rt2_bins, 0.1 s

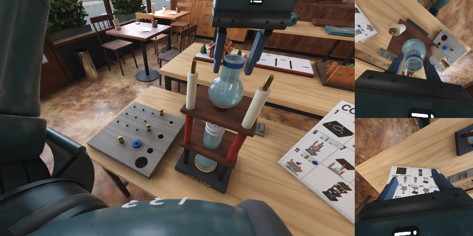R 338 -349 1105, -1 1 -100, 21 98 1, 88. L 404 64 1144, 1 1 -100, -33 94 0, 54. Base. Head 27 45. Camera 102 37 1275, 63 32 -70, 45 -89 0

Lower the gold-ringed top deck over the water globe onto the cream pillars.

0 128 128 128 128 128 128 50 128 128 130 128 128 128 131 128 128 128 128 128
